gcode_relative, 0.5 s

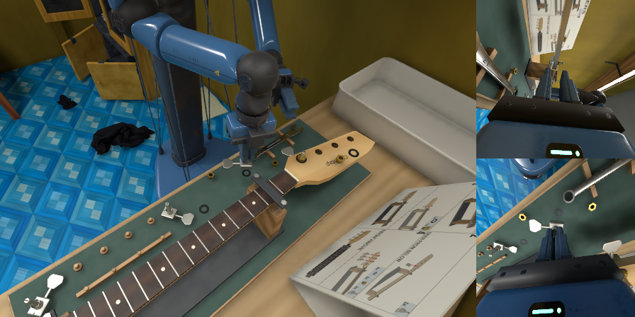R 425 -152 110, 0 0 -100, 40 91 0, 7. L 401 28 134, 86 -52 0, 0 0 100, 20. Base. Camera 697 -456 605, -44 44 -78, 66 75 6

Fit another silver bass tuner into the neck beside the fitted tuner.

T1 G91 G1 X12.6 Y91.8 Z51.8 A0.1 B0.3 C-39.6 S0.0
